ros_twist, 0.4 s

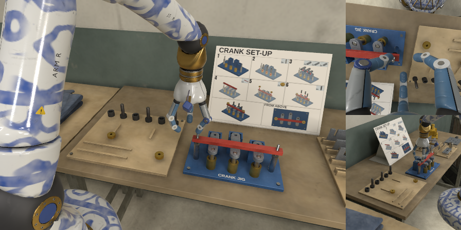R 453 -179 136, 0 0 -100, 41 91 -1, 49, tips 0 -33 147, 28 16 146, -28 17 147. Base. Camera -106 -269 537, 81 20 -54, 24 -97 0

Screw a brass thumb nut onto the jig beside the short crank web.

twist: {linear: {x: -0.028, y: 0.160, z: -0.075}, angular: {x: 0.02, y: 0.00, z: 1.62}}
gripper: {position: 0.050}
thumb: {thumb_x: 0.000, thumb_y: 0.000, thumb_z: 0.000}
index: {index_x: 0.000, index_y: 0.000, index_z: 0.000}
middle: {middle_x: 0.000, middle_y: 0.000, middle_z: 0.000}
cmd_vel: {linear: {x: 0.000, y: 0.000}, angular: {z: 0.000}}
